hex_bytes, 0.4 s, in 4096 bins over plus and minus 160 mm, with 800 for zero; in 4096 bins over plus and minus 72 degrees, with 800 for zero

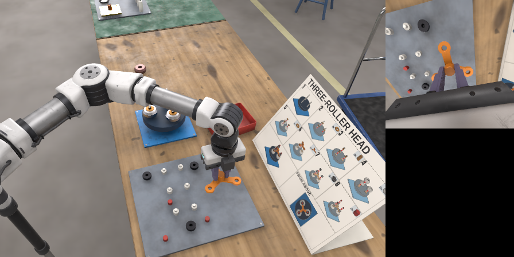R 85 760 544, 1 100 0, 95 -1 31, 23. Base. Camera 842, 0 72 69, 100 -1 0

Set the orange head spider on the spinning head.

BEB6FD58E80680389AE47800800800
